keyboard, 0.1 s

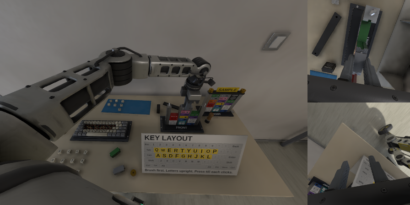R 443 295 41, 0 100 0, -64 0 -77, 44. L 170 387 362, 0 100 0, -3 0 -100, 21. Base. Head 19 45. Camera 555, 0 71 71, 100 0 0

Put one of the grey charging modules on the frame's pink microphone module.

L> f1 x21
